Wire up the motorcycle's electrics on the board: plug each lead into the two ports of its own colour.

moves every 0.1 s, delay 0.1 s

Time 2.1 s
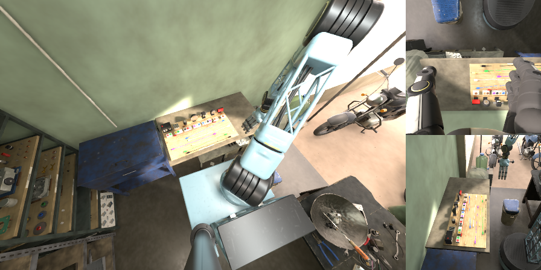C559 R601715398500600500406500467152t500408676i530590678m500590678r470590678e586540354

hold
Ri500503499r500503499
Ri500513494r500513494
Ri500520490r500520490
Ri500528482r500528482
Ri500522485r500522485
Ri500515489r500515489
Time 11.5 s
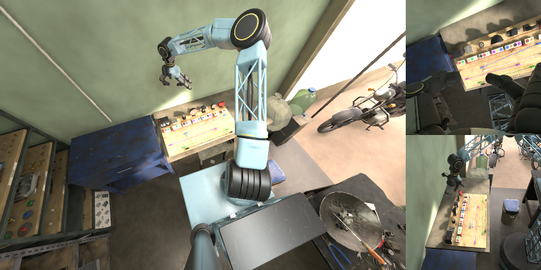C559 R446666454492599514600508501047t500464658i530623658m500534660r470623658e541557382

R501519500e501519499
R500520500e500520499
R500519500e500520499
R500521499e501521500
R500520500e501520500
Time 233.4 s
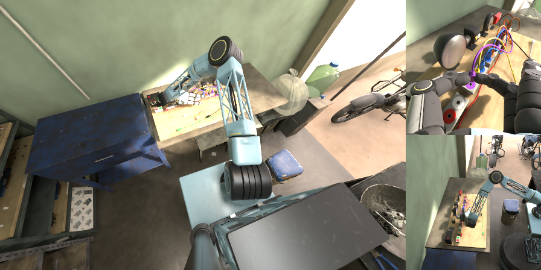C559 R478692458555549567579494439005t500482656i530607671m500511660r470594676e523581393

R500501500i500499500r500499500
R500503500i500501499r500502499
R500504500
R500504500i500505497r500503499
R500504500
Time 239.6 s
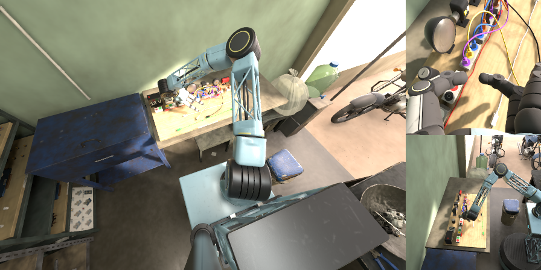C559 R472688443539579547570508429020t500477658i530622660m500520660r470623658e540573391

R490501457482512523500i500504496
R491502460481513522500
R492503465480513521500
R494502474481512519500i500505496
R496502482483510516500e538531501
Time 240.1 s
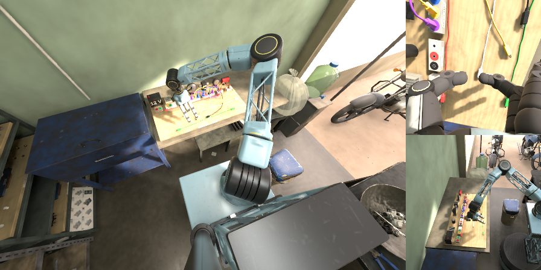C559 R467689421509599512547507412020t500477658i530622660m500520660r470625657e564578389

R498502489487507511500i500503497
R499502495492504507500
R499501499496502503500
R500500500498501501500
hold
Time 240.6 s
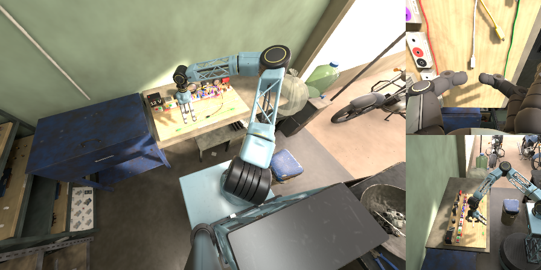C559 R465690417495600496537498407020t500477658i530625657m500520660r470625657e576588389

hold
R500503499499500503500
R501506499497500507500
R502511500495500513500
R501517500493500517500
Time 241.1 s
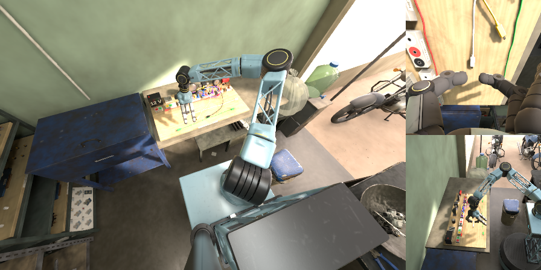C559 R465692416487599493537498407020t500477658i530625656m500520660r470625657e579591389

R501523500493500519500
R501527500493501518500
R501526499495501513500
R500523500497500508500e514534495
R499517500e506523498
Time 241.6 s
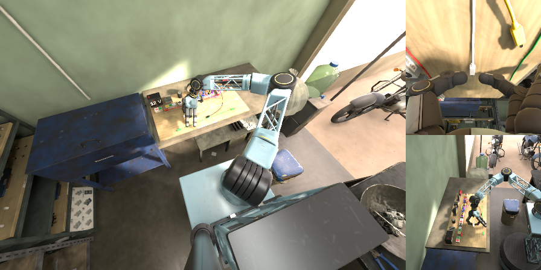C559 R465704416460590482537498407020t500477658i530625656m500520660r470625657e596615385

R501512500
R501509499i500498502
R501508499i500497503
Ri500496504
hold
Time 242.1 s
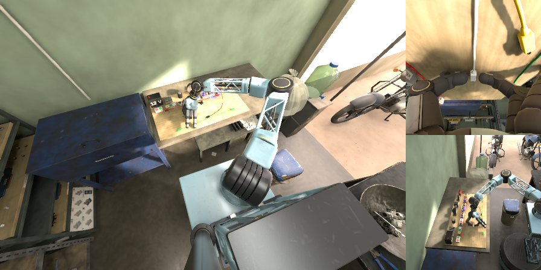C559 R465708416460589480537496407020t500477657i530628654m500520660r470625657e597622386

Ri500495505
hold
Rt500500502i500496504m500498500
Rt500504501i500497503m500495500
Ri500498502
Rm500495500
Rt500504501m500495500
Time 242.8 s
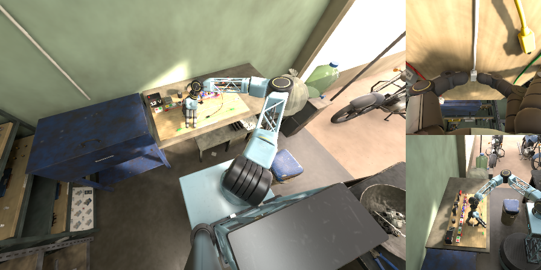C559 R464708416460589480537496407015t500478657i530628654m500516660r470625657e596621386

Rm500495500
Rm500495500
Rt500504501m500499500
Rt500503499i500496503m500495497
Rt500510495i500493506m500484490r500496503
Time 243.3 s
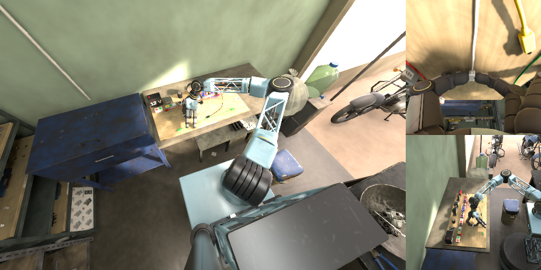C559 R464707417459589481537497407010t500479658i530628654m500512661r470625657e597621386

Rt500516491i500492508m500475482r500493506
Rt500517490i500493506m500474480r500493506
R501506498t500518491i500493506m500473481r500492506
R501502498i500493506r500492506
R501497498r500492506
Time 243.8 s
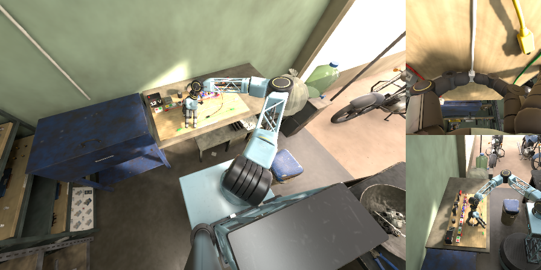C559 R465708416460589480537495407006t500481656i530627654m500510659r470616664e596621386

R500489499i500493506m500472480r500492505
R500484500i500493506m500472479r500492505
R500484500t500516491i500492506m500473481r500493505
R500488500t500512493i500492506m500478485r500492505
R500494500t500509496i500492506m500483489r500492504
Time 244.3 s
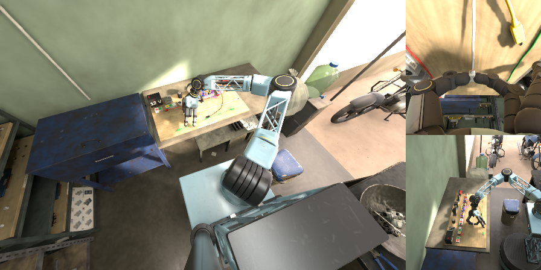C559 R465702416459589481537498407005t500482656i530617663m500510660r470605672e598618385

R500498500t500507497i500492505m500486492r500499500
Ri500492505r500500499
Ri500492505r500498501
Ri500492505
R500499500i500492504r500496502
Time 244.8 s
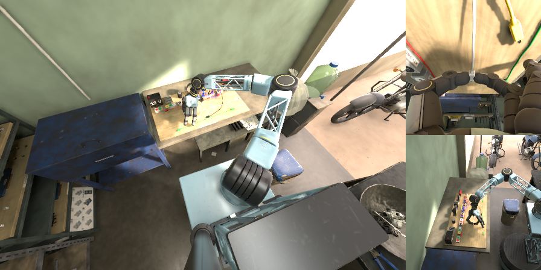C559 R465701416459589482538498407006t500481657i530605670m500510660r470599675e598617385

R499493500501500497500i500492504
R499485499503501493500i500493504r500499500e491478503
R497474497505502488500t500509496m500485490r500499500e483466505
R497464496506502484500t500508496m500485491r500499500e472451506
R496458496507502482500t500510495m500483489e462439505
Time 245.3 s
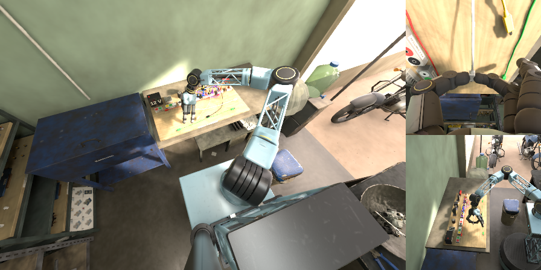C559 R464692415470594487535498407006t500481657i530596676m500510660r470595676e594608386

R495456495507502481500t500512494m500480487e458438502
R495454495507503481500t500514492m500477483
R495451494507503480500t500516491m500474481
R494446493507503479500t500517490m500472479
R492442491507503478500e444447488
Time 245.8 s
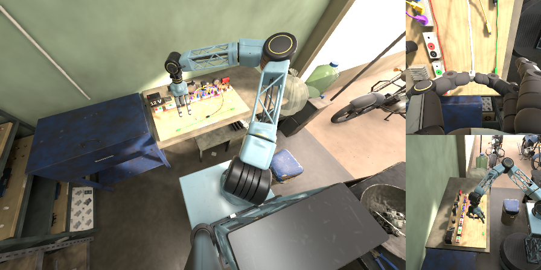C559 R463667413504600501530499405005t500482657i530595677m500510660r470595676e573575386

R491440489507502478500e444453485
R491440487506502479500e446457482
R491440485505503480500e448462481
R490441484505503481500e450468480
R489443484505502481500e452473480
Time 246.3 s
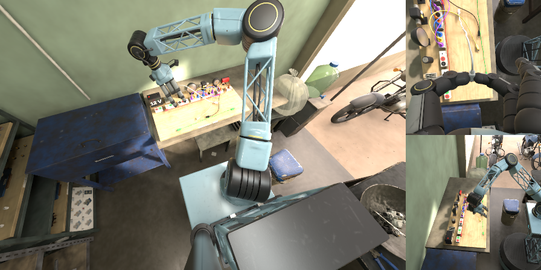C559 R459634407540591511526500403005t500482657i530595677m500510660r470595676e545550377

R490449484505502482500e456479482
R492456486504502484500e460482481
R495468492503502486500e464481478
R498482498503501488500e469483479
R502501506503501491500e476488484
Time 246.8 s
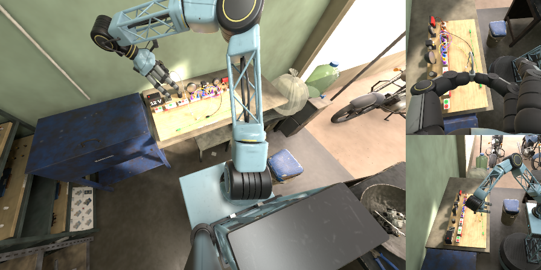C559 R456611400565575515522500403005t500482657i530595677m500510660r470595676e524538366

R507519514502501494500e481493489
R511533520501500496500t500515491i500499500m500474481r500499500e482494490
R513543523500499497500t500516491m500473480e478495488
R514549526501499498500t500517490m500472479e481503497
R515552528501499498500
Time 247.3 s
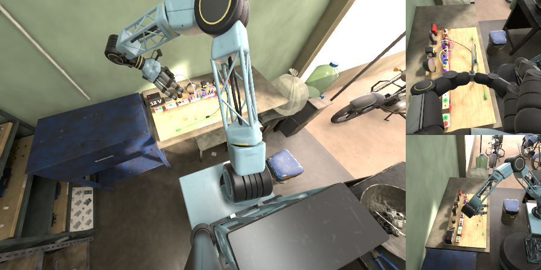C559 R461626410572567516522500402005t500482657i530594677m500510660r470594676e511534360

R516554529501499497500i500501500r500501500
R516554529501498497500
R514553528502497496500
R515554528502497496500
R514553528502496496500
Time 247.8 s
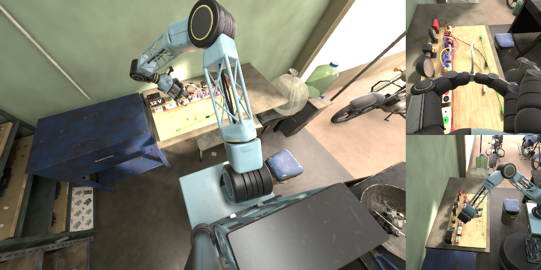C559 R470654425577561519524500403005t500482657i530595677m500510660r470595676e506547371

R513549527502494495500e494533521
R508543525501489496500
R502536525501483496500
R494530525501477497500
R486527525500472497500
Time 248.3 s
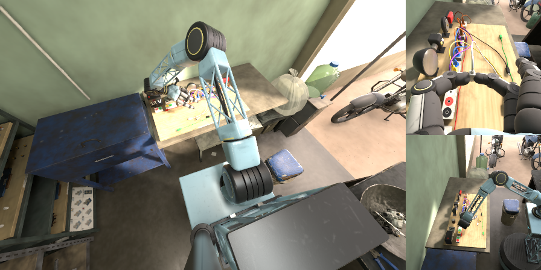C559 R474678440577554535543499410005t500482657i530595677m500510660r470595676e501564380

R483526525500472497500
R485526521501474497500
R489523515501479498500
R493516508501486499500
R497508503501492499500
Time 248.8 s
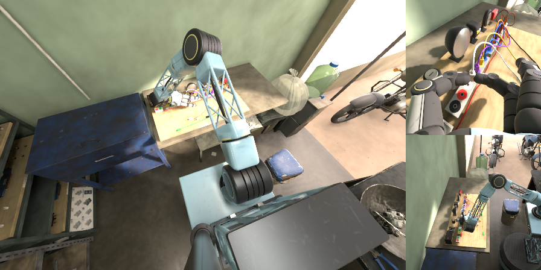C559 R467691452558549565577495436005t500482657i530595677m500510660r470595676e498568382

Rt500515491i500499500m500474481r500499500
Rt500512493i500497501m500478485r500496501
Rt500509496i500495502m500483489r500494502
Rt500507497i500497501m500486491r500497501
Ri500499500r500501500
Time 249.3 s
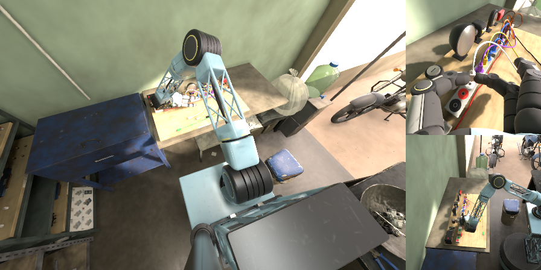C559 R467693453555549568579495440005t500482657i530591678m500510660r470590678e498569382

R500501499i500502499r500503499
R499504499
R499506500
R499506500i500502499r500502499
R499505500
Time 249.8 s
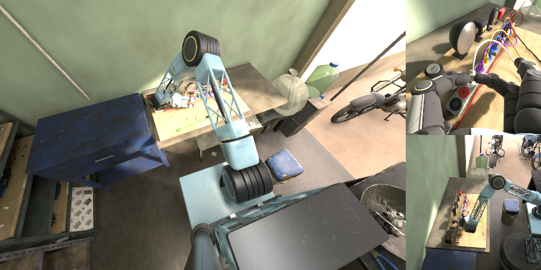C559 R466695453555549568579495439006t500481657i530593677m500511660r470593677e497571383

R499505500
R499504500
R500503500
R501502501
R501502501
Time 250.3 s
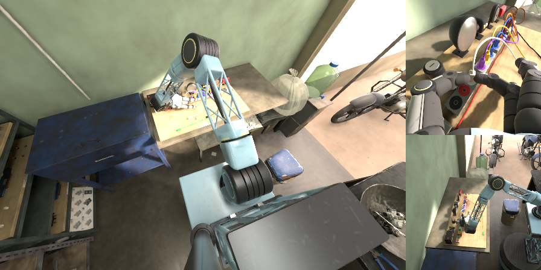C559 R466697453555549568579495440006t500481657i530594676m500511660r470594676e496572383

R501502501
R501503500
R501503500
R500504500
R500504500t500509495i500501500m500483489
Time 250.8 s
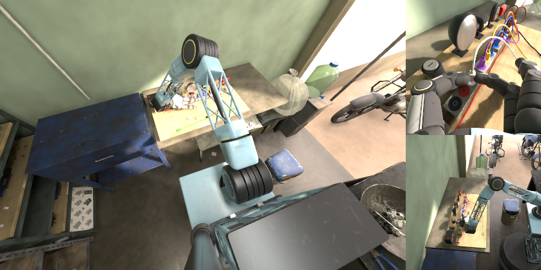C559 R466698453555549568579495439006t500481657i530594676m500511660r470594676e496573384

R500499500t500512493m500479485r500501500
Rt500513493m500477485
Rt500514492
Rt500514493
Rm500477484
hold
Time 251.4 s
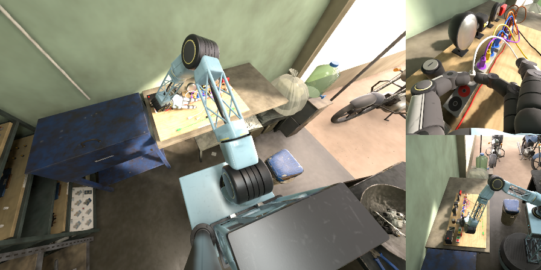C559 R466698453555549568579495440005t500482657i530595676m500510660r470595676e496573384

R500500499t500515491m500474481
R500501499t500517490m500471479
R500503499i500499500m500472479r500499500
R500506499t500513493i500498501m500476484r500498501
R500507500t500515492i500499500m500474482
R501508500t500517490m500471479
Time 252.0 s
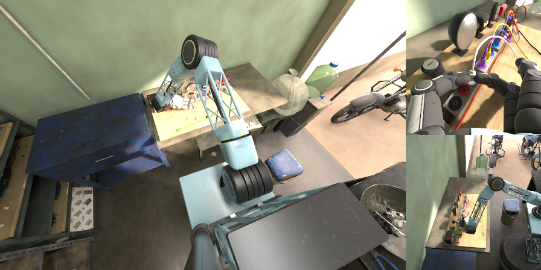C559 R466699453555548568579495439005t500482657i530594677m500511660r470594677e495574384

R501509500t500518490m500470478r500501500
R501509500i500501500
R501511500m500471479
R501512500
R501514500
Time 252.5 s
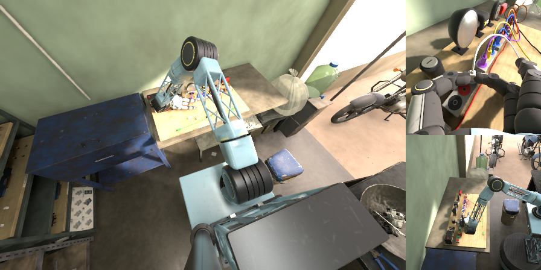C559 R466700453556548568579494439005t500482657i530594676m500511660r470594677e495575385

R501516499
R500501500500500501500
hold
hold
R501502500
